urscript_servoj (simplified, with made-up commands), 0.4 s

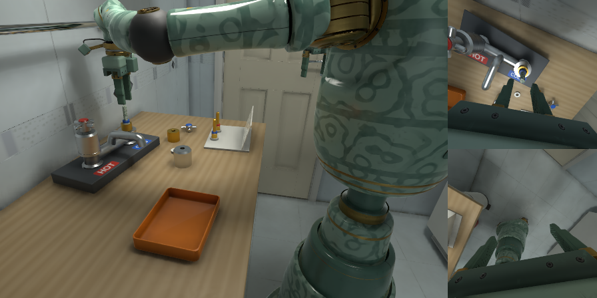R joints 93 54 -88 117 -127 111 -153, 414 -232 203, 0 0 -100, 0 -100 0, 110. L joints 76 57 -65 67 117 -117 98, 525 476 173, -1 0 -100, 78 -63 0, 36. Torso joints 392. Base. Camera -266 698 409, 72 -53 -45, -58 -81 3
right: servoj([1.6193, 0.9345, -1.5305, 2.0377, -2.2129, 1.9422, -2.6708])
right: rq_move(0)
left: servoj([1.3347, 0.9885, -1.1332, 1.1722, 2.0370, -2.0449, 1.7113])
left: rq_move(172)
set_torso([0.392])
set_base([0.000, 0.000, 0.0000])

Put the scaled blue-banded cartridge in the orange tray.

left: servoj([1.3309, 0.9794, -1.1301, 1.1476, 2.0169, -2.0321, 1.6885])
set_base([0.000, 0.000, 0.0003])
